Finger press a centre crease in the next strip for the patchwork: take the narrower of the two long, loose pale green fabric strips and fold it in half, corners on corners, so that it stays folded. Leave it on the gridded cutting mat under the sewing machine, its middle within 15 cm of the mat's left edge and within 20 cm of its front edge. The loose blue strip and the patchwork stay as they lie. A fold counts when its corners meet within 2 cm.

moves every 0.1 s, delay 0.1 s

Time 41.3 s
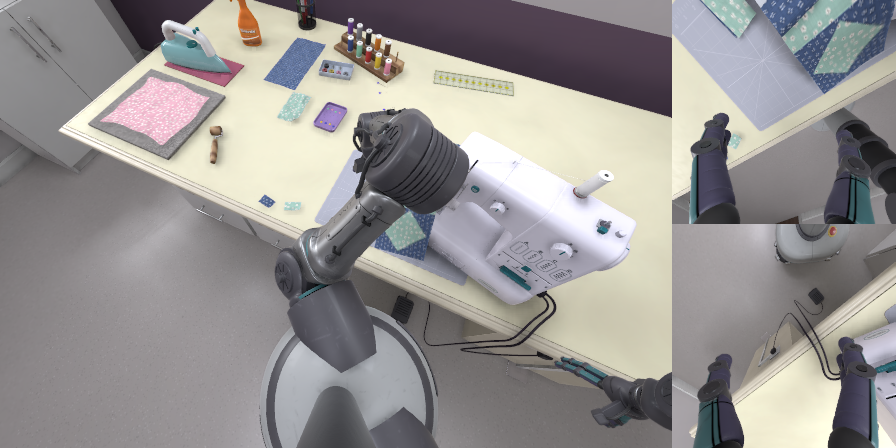C565 R609635236500600500457500590083t500450596i508549597m492549597e577568197 L522635342500600500543500410083t500550596i508451597m492451597e525559297

hold
L501501502500507500500t500496500i500504500m500504500
L502503505500518500500t500493500i500507500m500507500
L503504508500526500500t500490500i500510500m500510500
L504505510500532500500t500489500i500510500m500510500
L505506512500537500500t500491500i500511500m500511500
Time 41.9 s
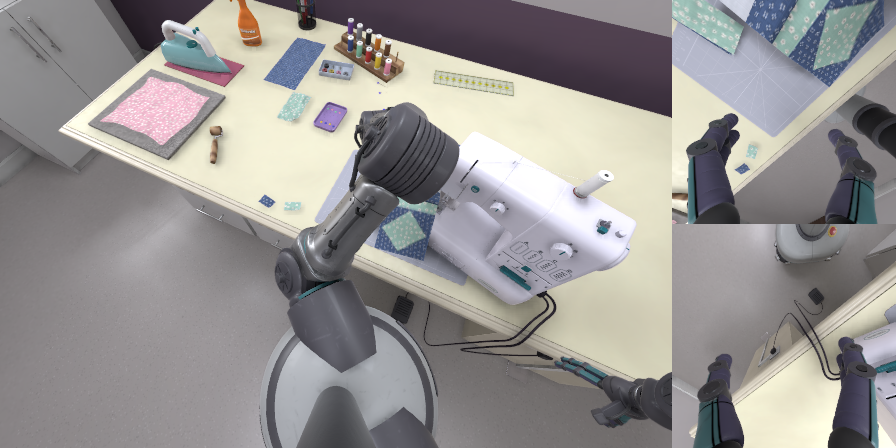C565 R609635236500600500457500590083t500450596i508549597m492549597e577568197 L523636345500600500514500401071t500541596i508459597m492459597e523559300

L505507512500540500500t500493500i500511500m500511500
L505507513500543500500t500495500i500511500m500511500
L506507514500546500500t500495500i500511500m500511500
L506508515500549500500t500494500i500510500m500510500
L506508515500550500500t500493500i500505500m500505500
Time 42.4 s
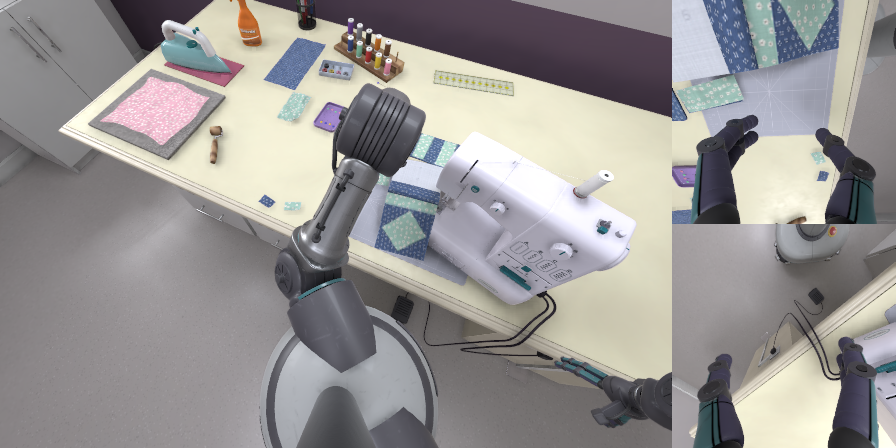C565 R609635236500600500457500590083t500450596i508549597m492549597e577568197 L527640352500600500437500422045t500531596i508475597m492475597e516561310

L506509516500551500500t500492500i500504500m500504500
L507509516500552500500t500492500e491512520
L507509516500553500500t500497499i500505499m500505499e491513519
L507508516500553500500t500488497i500512497m500512497e490515519
L506508515500552500500t500497499i500501499m500501499e490516518
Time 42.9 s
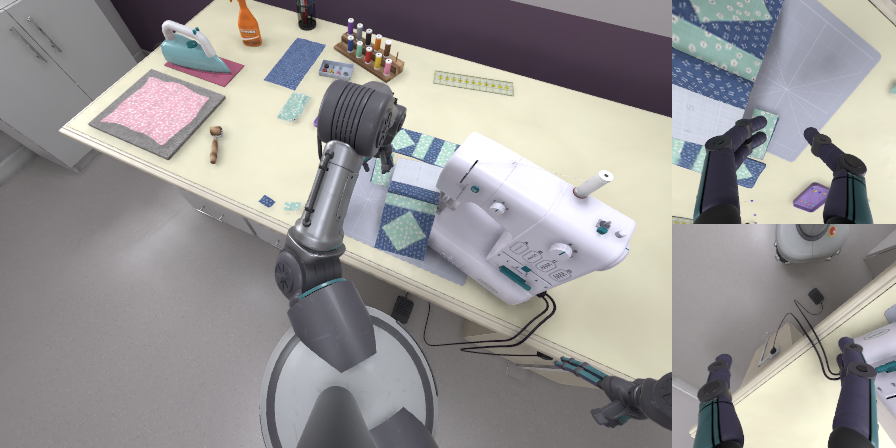C565 R609635236500600500457500590083t500450596i508549597m492549597e577568197 L530645361500600500401500510029t500522596i508482597m492482597e510567322

L506508515500551500500t500500501i500497501m500497501e491517517
L506508515500549500500t500503501e493518516
L506508514500548500500
L506508514500545500500
L505507513500542500500
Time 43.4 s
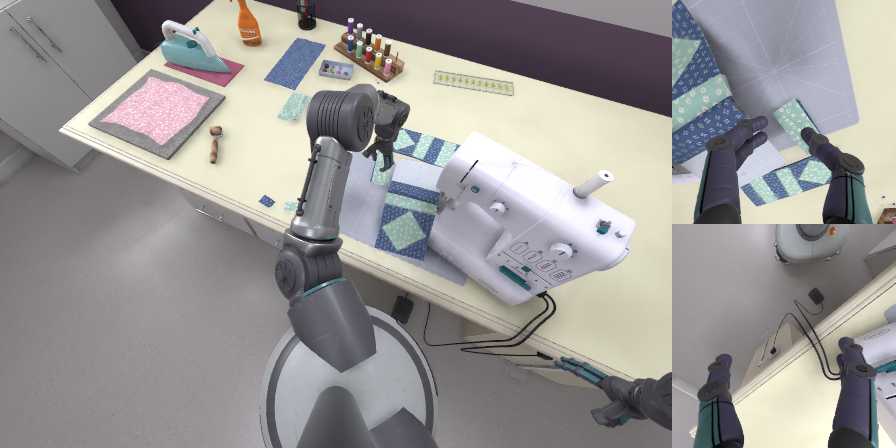C565 R609635236500600500457500590083t500450596i508549597m492549597e577568197 L534650369500600500450500587027t500520596i508481597m492481597e506576331

L505506511500538500500
L505506510500535500500
L504505509500530500500
L503504508500525499500
L502502505500517499500
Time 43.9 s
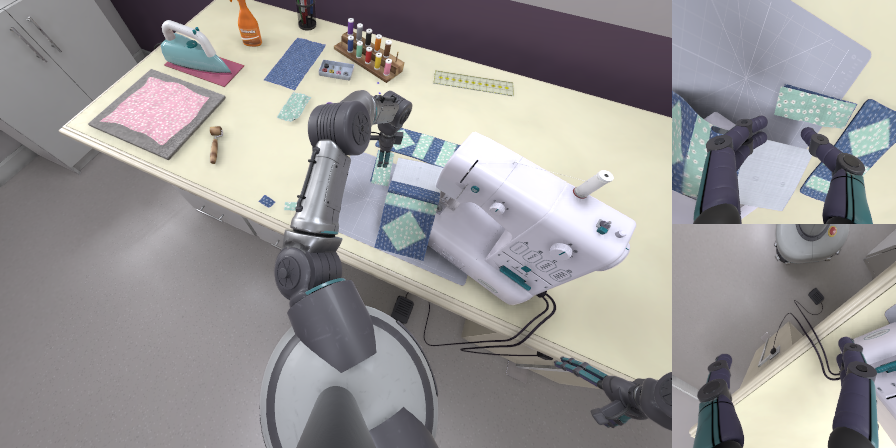C565 R609635236500600500457500590083t500450596i508549597m492549597e577568197 L536653375500600500514500599027t500520596i508481597m492481597e505586336

L501500501500507500500
L500500500
hold
L500500500500500500500
L500505500
L501514500
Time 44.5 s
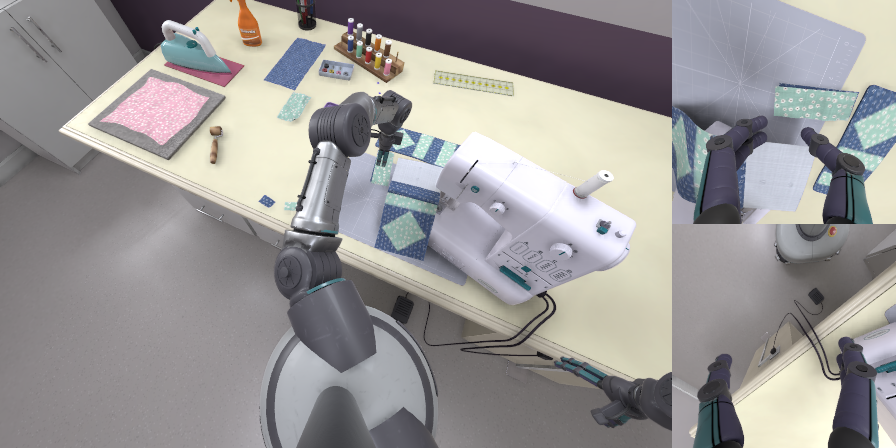C565 R609635236500600500457500590083t500450596i508549597m492549597e577568197 L537654376500600500524500597027t500520596i508481597m492481597e505588337

L502521501
L503527501500501500500
L503529501
L503529501
L503526501500501500500
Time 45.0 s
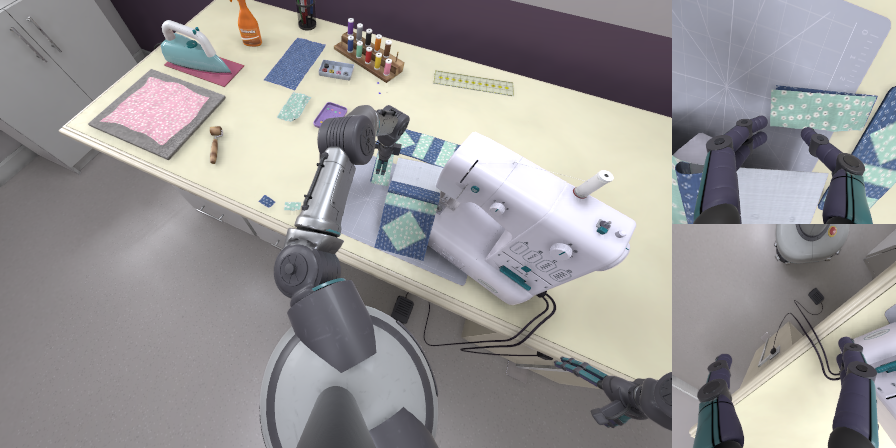C565 R609635236500600500457500590083t500450596i508549597m492549597e577568197 L538666377500600500525500597027t500520596i508481597m492481597e509596338

L503522501
L502514501
L500505500
hold
hold
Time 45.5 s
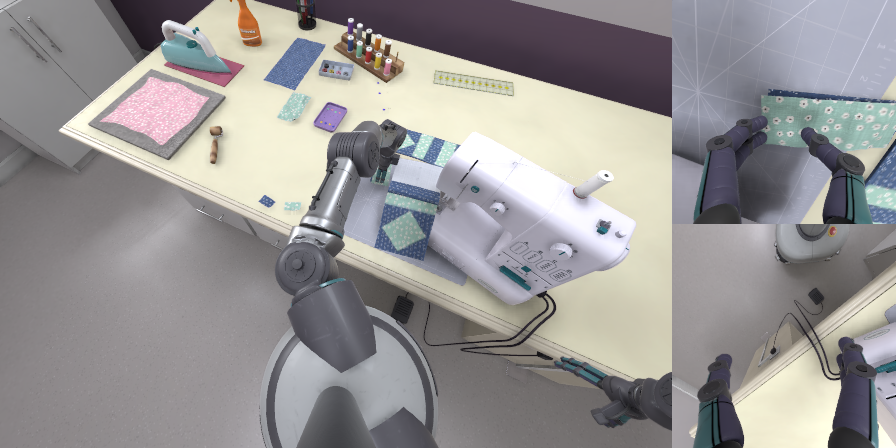C565 R609635236500600500457500590083t500450596i508549597m492549597e577568197 L539676377500600500526500597027t500520596i508481597m492481597e512604338

hold
L500501500
L500502500
L500503500
L500504500
L500504499
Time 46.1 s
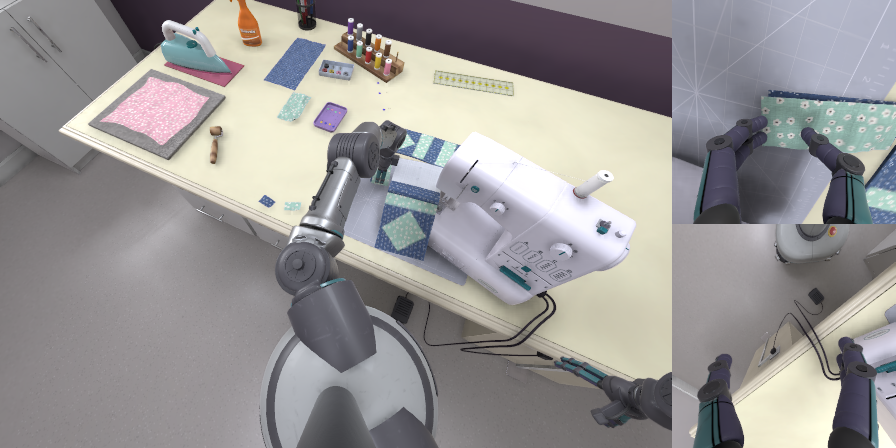C565 R609635236500600500457500590083t500450596i508549597m492549597e577568197 L539677377500600500526500597027t500520596i508481597m492481597e512605338

L500505499
L500506500
L500505500
L500505500
L500505500
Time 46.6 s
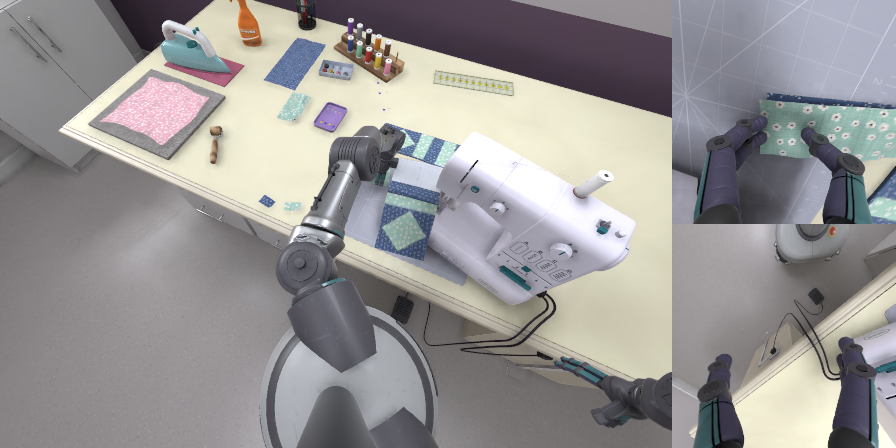C565 R609635236500600500457500590083t500450596i508549597m492549597e577568197 L539680377500600500526500597027t500520596i508481597m492481597e513607338

L500500500
Li500499500m500499500
hold
hold
hold
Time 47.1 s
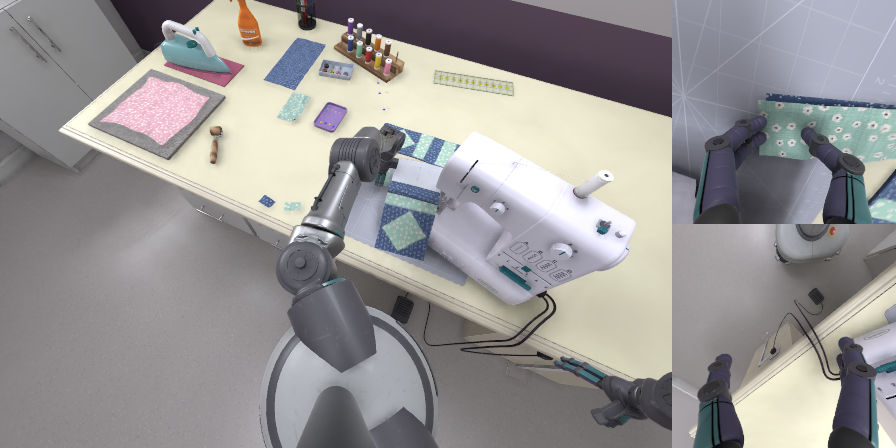C565 R609635236500600500457500590083t500450596i508549597m492549597e577568197 L539680377500600500526500597028t500520596i508481597m492481597e513608338

hold
Lt500501500
L499501500t500499500i500502500m500502500
L499501498t500497500
L499501497t500493498i500505499m500505499
L499501497t500492498i500505499m500505499
L499501497i500505499m500505499
Lt500496499
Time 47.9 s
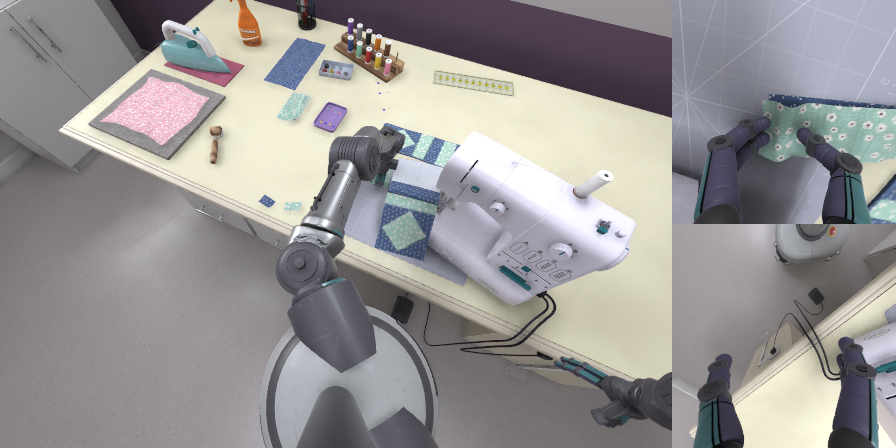C565 R609635236500600500457500590083t500450596i508549597m492549597e577568197 L539680376500600500526500597019t500515595i508484596m492485596e513607338

Lt500497500i500504500m500504500
Lt500497500
Li500503500m500503500
hold
Lt500500501m500501500
Lt500499500m500501500
L499499500t500497500i500503500m500503500
L500498500t500497499
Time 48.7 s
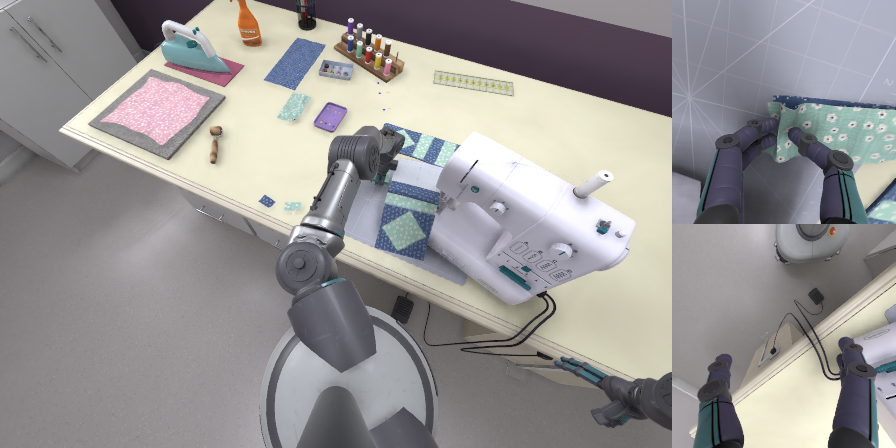C565 R609635236500600500457500590083t500450596i508549597m492549597e577568197 L539680376500600500526500597007t500509594i508490596m492490596e513606338

L500498500t500497499i500503499m500503499
L500498499t500497499i500503499m500503499
hold
L500499500
Lt500499500i500502500m500502500
L500497500t500499500
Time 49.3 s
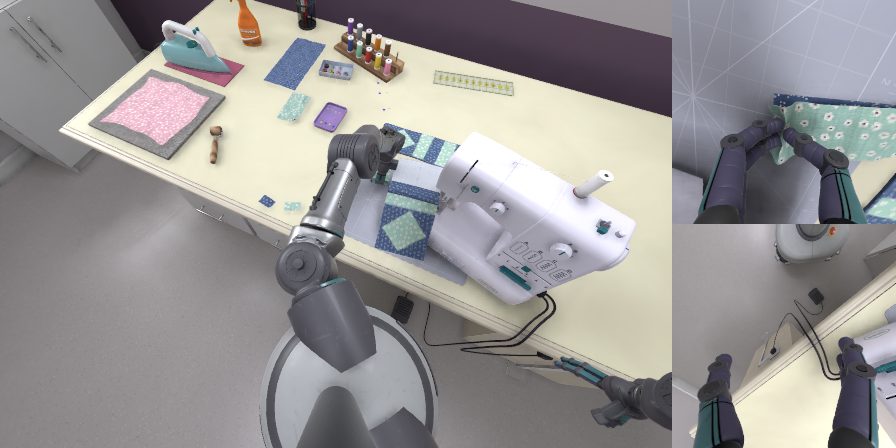C565 R609635236500600500457500590083t500450596i508549597m492549597e577568197 L539680376500600500526500597000t500505593i508494595m492494595e512605338

L500490502
L500482505t500498500
L500475508i500501500m500501500
L499469510i500502500m500502500
L493466511
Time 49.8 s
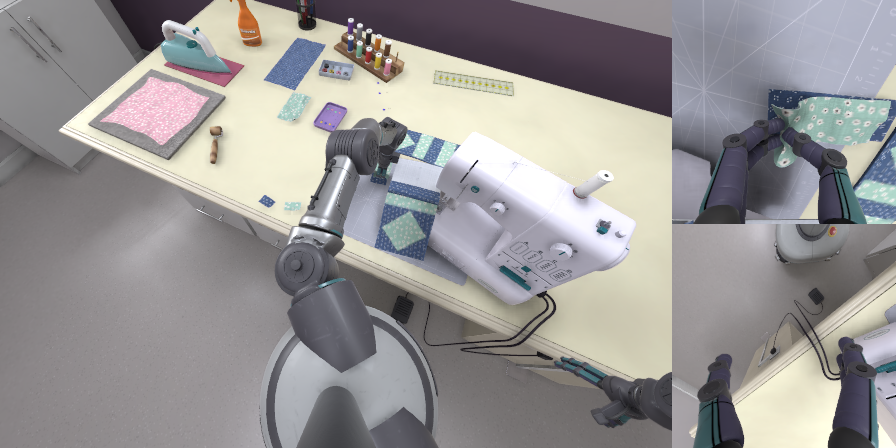C565 R609635236500600500457500590083t500450596i508549597m492549597e577568197 L539672378500600500526500597000t500504594i508495595m492495595e511602338

L487467511t500498499i500503499
L483471509t500497499m500503499
L480476506
L476485501
L474493496501500500500
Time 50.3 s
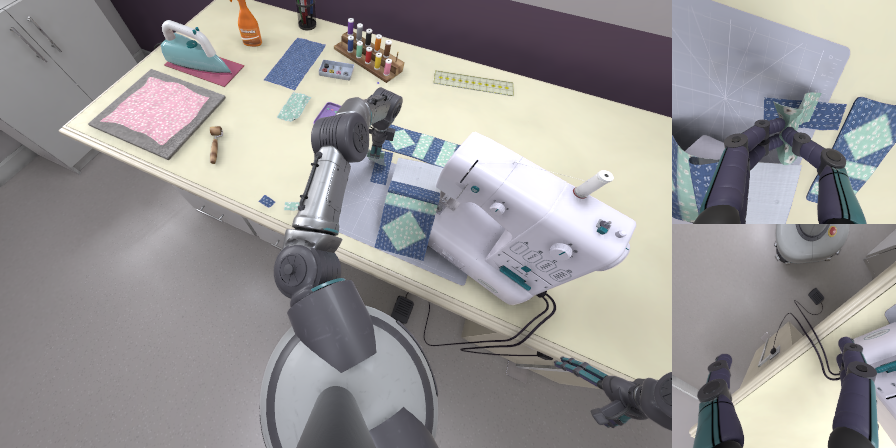C565 R609635236500600500457500590083t500450596i508549597m492549597e577568197 L532656383500600500526500597000t500504594i508496595m492496595e505593339

L476498493
L479499493500500500500
L487499495
hold
Li500503499
